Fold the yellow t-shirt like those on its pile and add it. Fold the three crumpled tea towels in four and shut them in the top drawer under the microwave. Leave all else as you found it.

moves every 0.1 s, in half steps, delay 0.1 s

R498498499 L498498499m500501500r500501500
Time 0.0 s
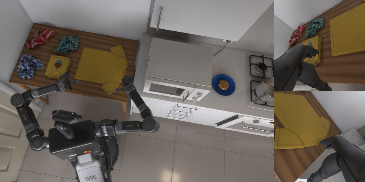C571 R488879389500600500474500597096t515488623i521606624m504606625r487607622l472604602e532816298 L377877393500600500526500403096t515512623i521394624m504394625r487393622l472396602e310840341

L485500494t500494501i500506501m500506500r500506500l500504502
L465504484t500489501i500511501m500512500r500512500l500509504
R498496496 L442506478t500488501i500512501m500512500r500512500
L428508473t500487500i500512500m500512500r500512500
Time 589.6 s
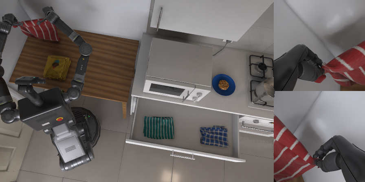C571 R336825510481594529448465578000t513538624i524549625m505555626r490543556l478542551e415822435 L277825493490594534525535410000t514463624i521448626m503449625r487453622l472451609e265821386

R514424491514504508500 L510422490515502503500
R514424488514504508500 L509424487516502505500
R515426486514504508500e507476488 L512426484516502505500
R513428485514504508500 L510428483518502503500e502472487
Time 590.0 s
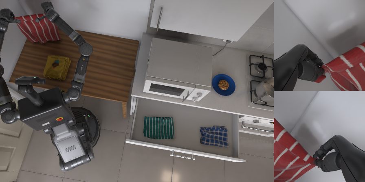C571 R339810509477590538453455576000t513538624i524549625m505555626r490543556l478542551e416818433 L280810492489590543523544413000t514462624i521448626m503449626r487453622l472451609e267815384

R512430484514504508500 L509428481518502503500
R512430484514504508500i494483491 L507428480515502503500
R509432484514504508500 L508434479515502503500
R509434484512504507500 L510436480515502503500
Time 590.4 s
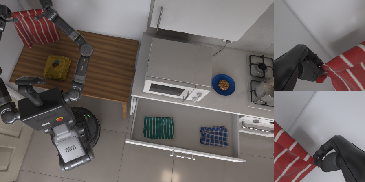C571 R342796507474584548458446573000t513538624i524549625m505555626r490543556l478542551e418814430 L282795490487584553521555419000t514462624i521448626m503448626r487453622l472451609e268810381

R509436484512504507500i495482491 L507440480513502502500
R509442484511504505500 L505442479512502504500
R507444483511504505500i495482491 L505444479512502504500
R507448483511504505500e501482488 L507448480510502503500
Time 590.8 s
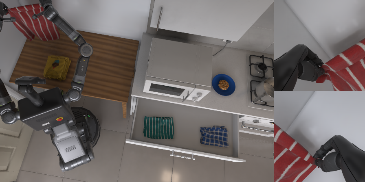C571 R344783505471578555463438569000t512539624i523550625m505555626r490543556l478542551e418810428 L283783486486578561518562424000t514462624i521447626m503448626r487453622l472451609e268806379

R506452485510502507500 L504454481510502503500
R505456486508502506500 L506458482510502503500
R504464488508502503500 L503464485509500501500
R501476491 L501478488
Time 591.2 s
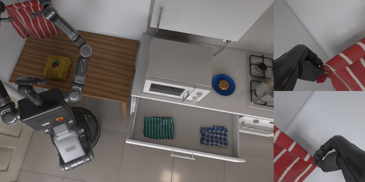C571 R345773502469573561467432565000t512539624i524549625m505555626r490543556l478542551e418807426 L285773483485573566515568428000t514462624i521447626m503448626r487453622l472451609e269803377

R501490496
hold
hold
hold
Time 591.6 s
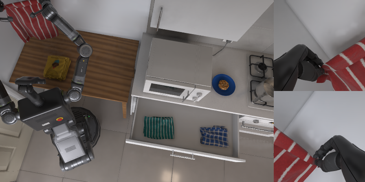C571 R346770502469572562468430564000t512539624i524549625m505555626r490543556l478542551e418806425 L285770482485572568516569430000t514462624i521447626m503448626r487453622l472451609e269802376

hold
hold
hold
R498498496
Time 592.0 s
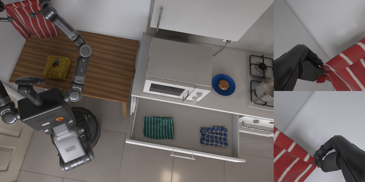C571 R346770502469572562468430564000t512539624i524549625m505555626r490543556l478542551e418806425 L285770482485572568516569430000t514462624i521447626m503448626r487453622l472451609e269802376

hold
hold
hold
hold
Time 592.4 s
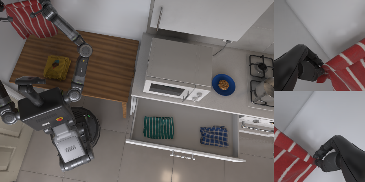C571 R346770502469572562468430564000t512539624i524549625m505555626r490543556l478542551e418806425 L285770482485572568516569430000t514462624i521447626m503448626r487453622l472451609e269802376

hold
R498496496
hold
hold
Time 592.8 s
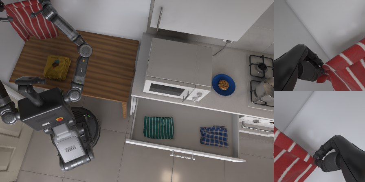C571 R346770502469572562468430564000t512539624i524549625m505555626r490543556l478542551e418806425 L285770482485572568516569430000t514462624i521447626m503448626r487453622l472451609e269802376

hold
hold
B497499496
B490495486
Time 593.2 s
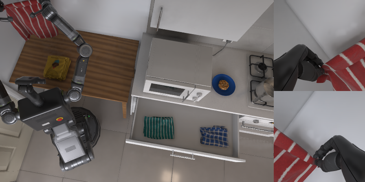C571 R345770502469572562468430564000t512539624i524549625m505555626r490543556l478542551e417806425 L285770482485572568516569430000t514462624i521447626m503448626r487453622l472451609e269802376

R502496494 L501496496 B480490471
B471485456
B462482443
B454479433
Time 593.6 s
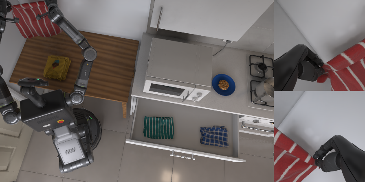C571 R363771497474572564472431567000t512539624i524549625m505555626r490543556l478542551e431806415 L302771482490572569511569429000t514462624i521447626m503448626r487453622l472451609e279802377

B449477427
B448476424
B448477424
B450478426
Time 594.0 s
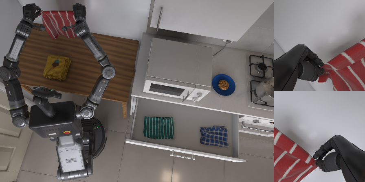C571 R416770475487572569487430570000t512539624i524549625m505555626r490543556l478542551e464806381 L352770473504572569496570428000t514462624i521447626m503448626r487453622l472451609e307802375

B453479432
B460482441
B469485454
L493500502 B478489467
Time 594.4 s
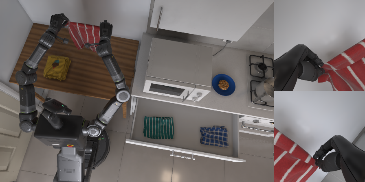C571 R459770444501572570501430572000t512539624i524549625m505555626r490543556l478542551e487806344 L397770455517572567482570431000t514462624i521447626m503448626r487453622l472451609e333802368

B488494481
hold
hold
hold
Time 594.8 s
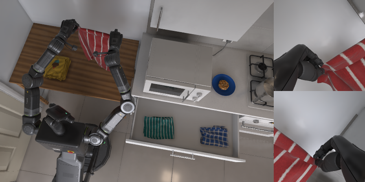C571 R472770432506572570505430571000t512539624i524549625m505555626r490543556l478542551e493806331 L410770447522572566477570432000t514462624i521447626m503448626r487453622l472451609e342802365

hold
hold
hold
hold
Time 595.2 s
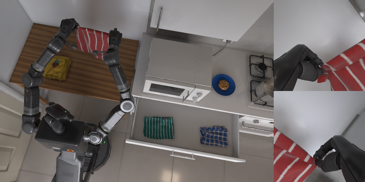C571 R471770434506572569505430572000t512539624i524549625m505555626r490543556l478542551e494806331 L410770448522572566477569432000t514462624i521447626m503448626r487453622l472451609e342802365

hold
hold
hold
hold
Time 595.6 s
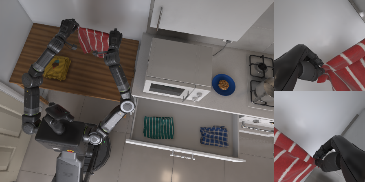C571 R471770433506572569505430572000t512539624i524549625m505555626r490543556l478542551e494806331 L410771448522572566477569432000t514462624i521447626m503448626r487453622l472451609e342802365

hold
hold
hold
hold
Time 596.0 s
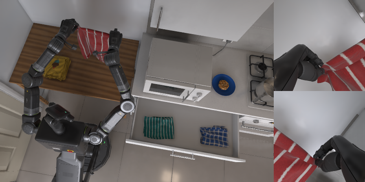C571 R471770433506572569505430572000t512539624i524549625m505555626r490543556l478542551e494806331 L410770448522572566477569432000t514462624i521447626m503448626r487453622l472451609e342802365

hold
hold
hold
hold
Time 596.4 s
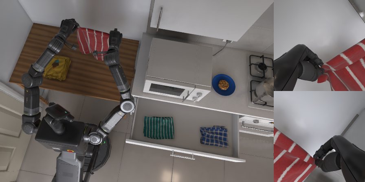C571 R471770433506572569505430572000t512539624i524549625m505555626r490543556l478542551e494806331 L410770448522572566477569432000t514462624i521447626m503448626r487453622l472451609e342802365

hold
hold
hold
hold
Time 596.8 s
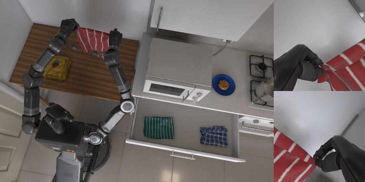C571 R471770433506572569505430572000t512539624i524549625m505555626r490543556l478542551e494806331 L410770448522572566477569432000t514462624i521447626m503448626r487453622l472451609e342802365

hold
hold
hold
hold
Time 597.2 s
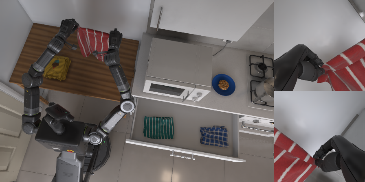C571 R471770433506572569505430572000t512539624i524549625m505555626r490543556l478542551e494806331 L410770448522572566477569432000t514462624i521447626m503448626r487453622l472451609e342802365

hold
hold
hold
hold
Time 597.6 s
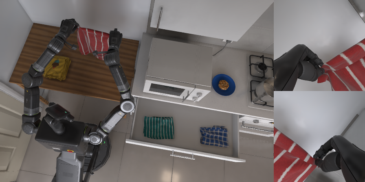C571 R471770433506572569505430572000t512539624i524549625m505555626r490543556l478542551e494806331 L410770448522572566477569432000t514462624i521447626m503448626r487453622l472451609e342802365

hold
hold
hold
hold
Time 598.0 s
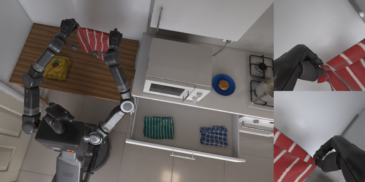C571 R471770433506572569505430572000t512539624i524549625m505555626r490543556l478542551e494806331 L410770448522572566477569432000t514462624i521447626m503448626r487453622l472451609e342802365

hold
hold
hold
hold
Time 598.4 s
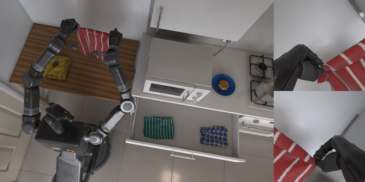C571 R471770433506572569505430572000t512539624i524549625m505555626r490543556l478542551e494806331 L410770448522572566477569432000t514462624i521447626m503448626r487453622l472451609e342802365

hold
hold
hold
hold
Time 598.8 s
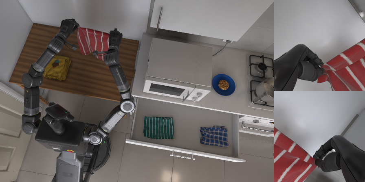C571 R471770433506572569505430572000t512539624i524549625m505555626r490543556l478542551e494806331 L410770448522572566477569432000t514462624i521447626m503448626r487453622l472451609e342802365

hold
hold
hold
hold
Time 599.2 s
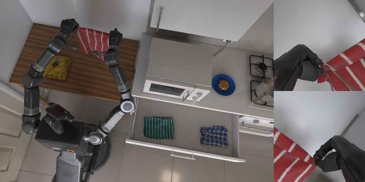C571 R471770433506572569505430572000t512539624i524549625m505555626r490543556l478542551e494806331 L410770448522572566477569432000t514462624i521447626m503448626r487453622l472451609e342802365

hold
hold
hold
hold
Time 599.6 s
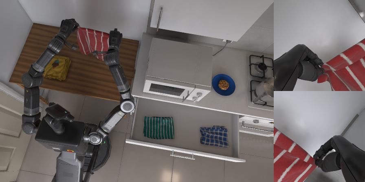C571 R471770433506572569505430572000t512539624i524549625m505555626r490543556l478542551e494806331 L410770448522572566477569432000t514462624i521447626m503448626r487453622l472451609e342802365

hold
hold
hold
hold
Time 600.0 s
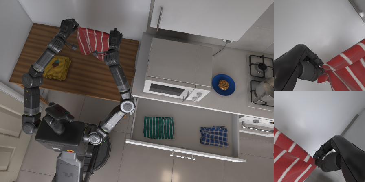C571 R471770433506572569505430572000t512539624i524549625m505555626r490543556l478542551e494806331 L410770448522572566477569432000t514462624i521447626m503448626r487453622l472451609e342802365

hold
hold
hold
hold
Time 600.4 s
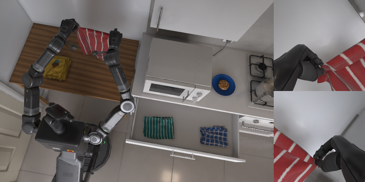C571 R471770433506572569505430572000t512539624i524549625m505555626r490543556l478542551e494806331 L410770448522572566477569432000t514462624i521447626m503448626r487453622l472451609e342802365

hold
hold
hold
hold
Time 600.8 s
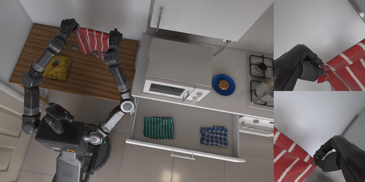C571 R471770433506572569505430572000t512539624i524549625m505555626r490543556l478542551e494806331 L410770448522572566477569432000t514462624i521447626m503448626r487453622l472451609e342802365

hold
hold
hold
hold
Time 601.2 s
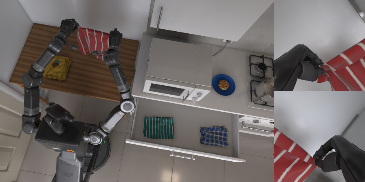C571 R471770433506572569505430572000t512539624i524549625m505555626r490543556l478542551e494806331 L410770448522572566477569432000t514462624i521447626m503448626r487453622l472451609e342802365

hold
hold
hold
hold
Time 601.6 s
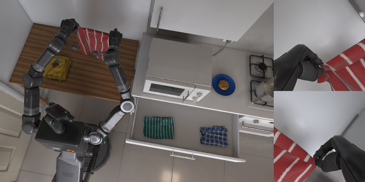C571 R471770433506572569505430572000t512539624i524549625m505555626r490543556l478542551e494806331 L410770448522572566477569432000t514462624i521447626m503448626r487453622l472451609e342802365

hold
hold
hold
hold
hold
